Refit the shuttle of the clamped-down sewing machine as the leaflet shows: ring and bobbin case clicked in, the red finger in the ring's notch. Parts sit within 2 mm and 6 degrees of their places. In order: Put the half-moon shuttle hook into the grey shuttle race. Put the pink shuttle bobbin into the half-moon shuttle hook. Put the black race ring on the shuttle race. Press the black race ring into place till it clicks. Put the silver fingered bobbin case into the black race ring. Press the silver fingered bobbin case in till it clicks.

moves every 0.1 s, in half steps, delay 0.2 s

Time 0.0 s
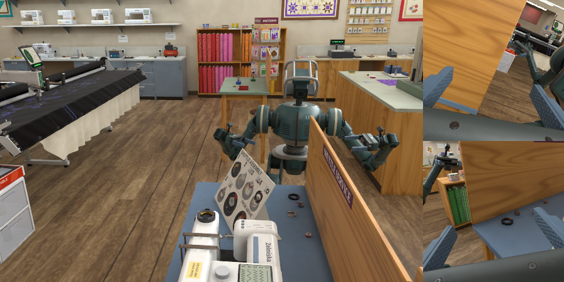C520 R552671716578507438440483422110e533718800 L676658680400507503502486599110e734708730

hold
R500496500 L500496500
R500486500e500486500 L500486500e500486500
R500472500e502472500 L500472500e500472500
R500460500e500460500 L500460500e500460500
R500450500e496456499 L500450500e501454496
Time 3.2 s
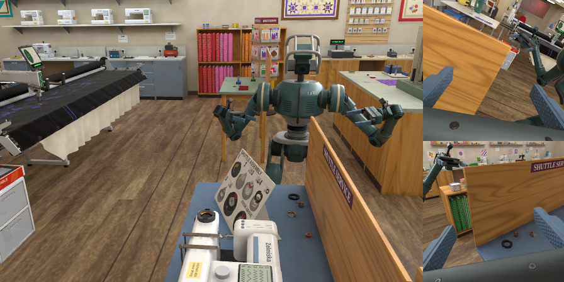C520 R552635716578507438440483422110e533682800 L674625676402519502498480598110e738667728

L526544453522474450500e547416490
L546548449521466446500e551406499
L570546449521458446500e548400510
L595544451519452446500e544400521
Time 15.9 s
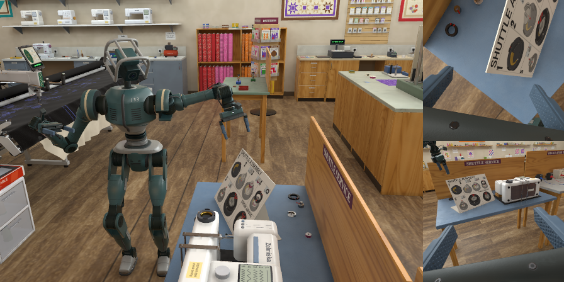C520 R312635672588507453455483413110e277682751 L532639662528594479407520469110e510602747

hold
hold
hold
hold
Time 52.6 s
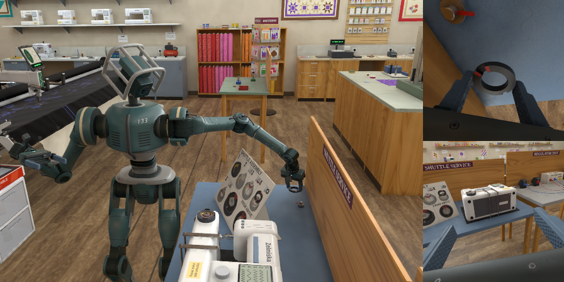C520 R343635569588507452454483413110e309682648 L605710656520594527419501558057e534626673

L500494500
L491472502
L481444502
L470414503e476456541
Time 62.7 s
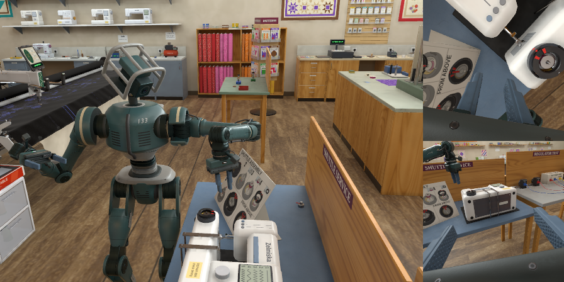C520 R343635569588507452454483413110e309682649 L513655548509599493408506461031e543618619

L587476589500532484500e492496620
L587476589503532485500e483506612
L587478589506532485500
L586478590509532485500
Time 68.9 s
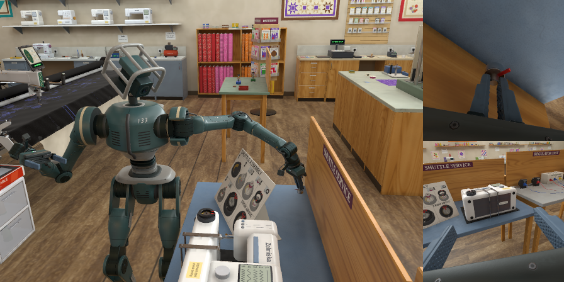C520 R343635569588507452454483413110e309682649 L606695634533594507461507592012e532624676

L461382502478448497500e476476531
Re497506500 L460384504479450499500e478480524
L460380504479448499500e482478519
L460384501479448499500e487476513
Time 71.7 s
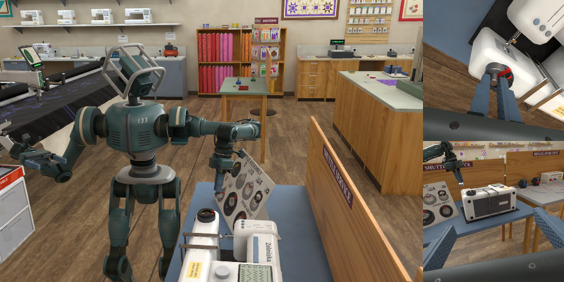C520 R343635569588507452454483413110e309682649 L506653542484597481533487407012e542619616

L486524483502488509500
L496508495
hold
hold
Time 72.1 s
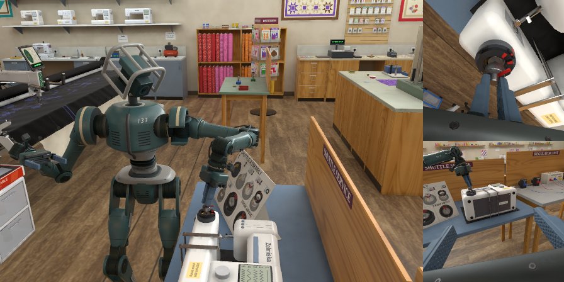C520 R343635569588507452454483413110e309682649 L495660530473594481557500418012e540623608

L501504502499500498500
L501510502
L501516502
L500516500
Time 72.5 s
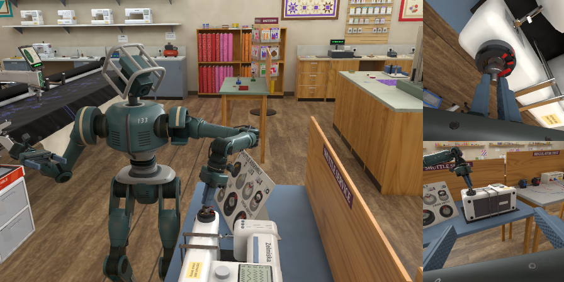C520 R343635569588507452454483413110e309682649 L495661530473594480557499418012e540623608

L500516500
L500514500
L500514500
L500512500
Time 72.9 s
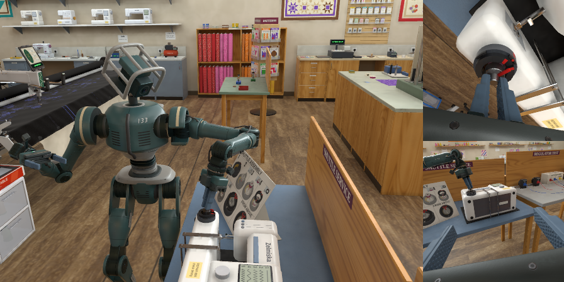C520 R343635569588507452454483413110e309682649 L495664530473594480557499418012e540623608

L500508500
L500506500
hold
hold
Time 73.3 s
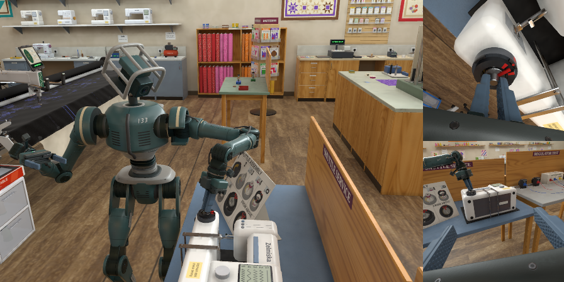C520 R343635569588507452454483413110e309682649 L495666530473594480557499418012e540624609

hold
L500500500500500500510
L500500500500500500509
hold
hold
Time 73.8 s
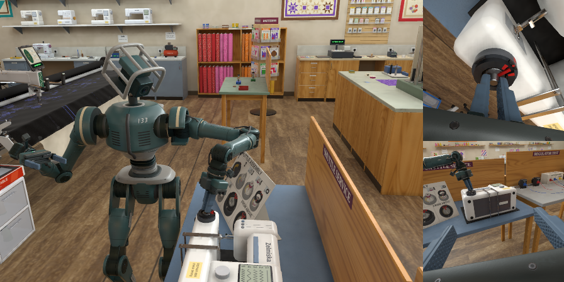C520 R343635569588507452454483413110e309682649 L495666530473594480557499418015e540624609

L501496502505500491500
L503492500516500478500
L503490500524500466500e474498437
L503490500526500462500
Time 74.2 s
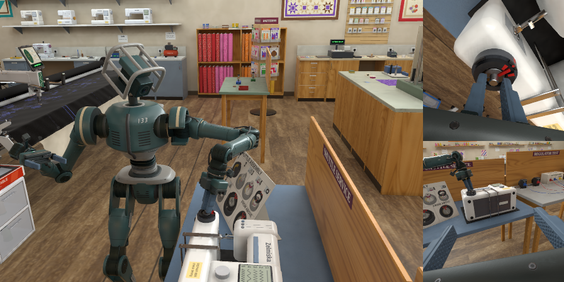C520 R343635569588507452454483413110e309682649 L495666530475595482557499418021e539624608

L503490500521500468479
hold
hold
hold
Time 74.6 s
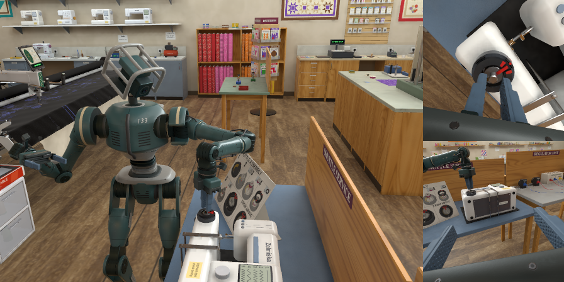C520 R343635569588507452454483413110e309682649 L496664530498600498557499418016e533624595

L500500500500500500500
hold
L500504500
L500510500
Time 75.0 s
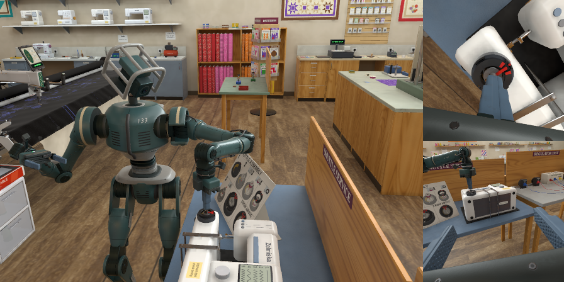C520 R343635569588507452454483413110e309682649 L496664530500600500557499418000e533624594

L500516500
L500518500
L500522500
L500530500
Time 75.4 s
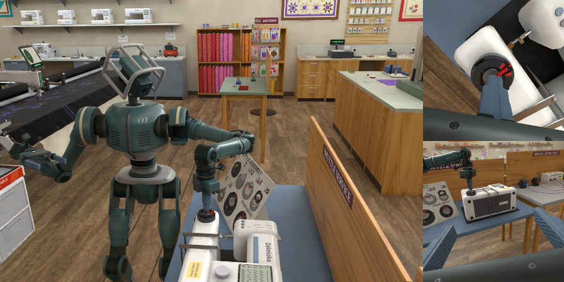C520 R343635569588507452454483413110e309682649 L496665530500600499557499418000e533624594

L500536500
L501538502
L500538500
hold
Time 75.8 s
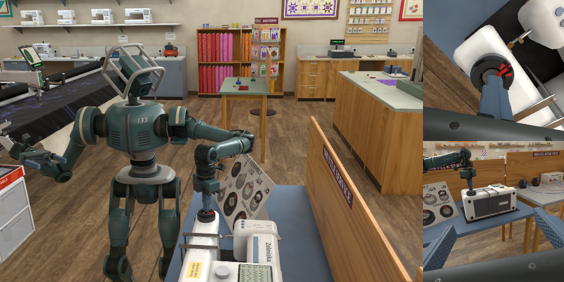C520 R343635569588507452454483413110e309682649 L496666530500600498557498418000e533624594

L500530500
L500518500
L500504500
L500492500
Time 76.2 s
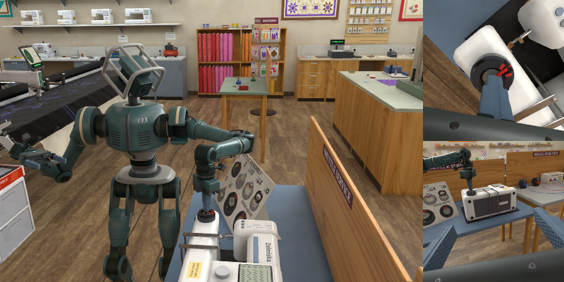C520 R343635569588507452454483413110e309682649 L496666530500600498557498418000e533624594

L500482500
L498478501
L498486501
hold
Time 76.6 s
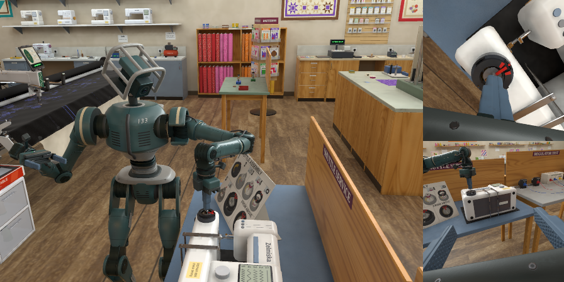C520 R343635569588507452454483413110e309682649 L496664530500600500557499418000e533624594

hold
L500500500
hold
L500486500500500500540
L500460500497500500540
L498432507490500497540
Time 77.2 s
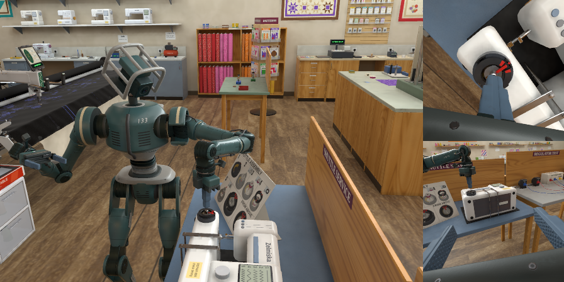C520 R343635569588507452454483413110e309682649 L496662530500600499557499418000e533623594

L495414514483500495540
L496408521477500493540
L494406525470500491540
L494416525470500491534
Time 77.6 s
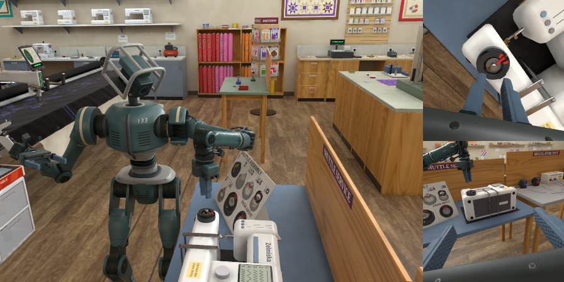C520 R343635569588507452454483413110e309682649 L495650532502600493557493418027e533620594

L494432522474500493500
L497456515482500496500
L498480507
hold
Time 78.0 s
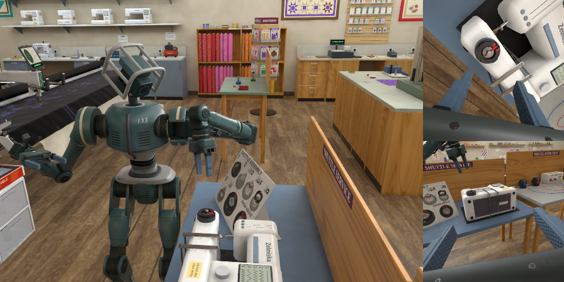C520 R343635569588507452454483413110e309682649 L494632537508596472556473422063e536616599

hold
hold
hold
hold
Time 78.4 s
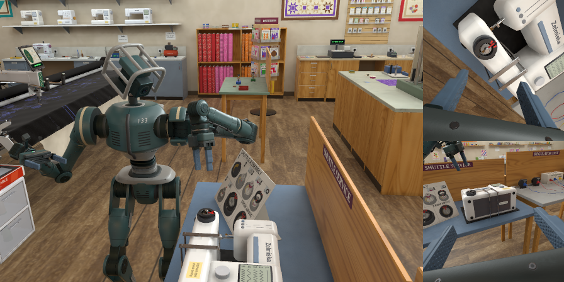C520 R343635569588507452454483413110e309682649 L494629537508595469556469423070e536615599

hold
hold
hold
hold
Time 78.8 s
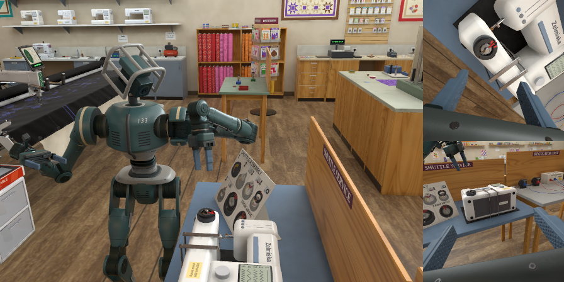C520 R343635569588507452454483413110e309682649 L494629537508595469555470423070e536615599

hold
hold
hold
hold
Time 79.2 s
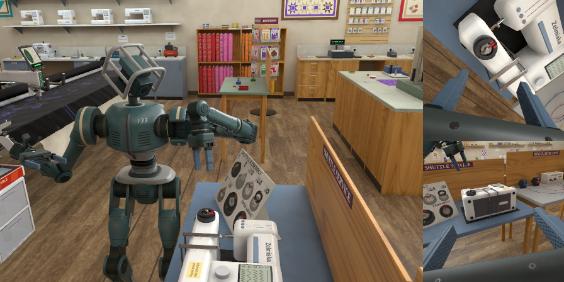C520 R343635569588507452454483413110e309682649 L494629537508595469555470423070e536615599

done
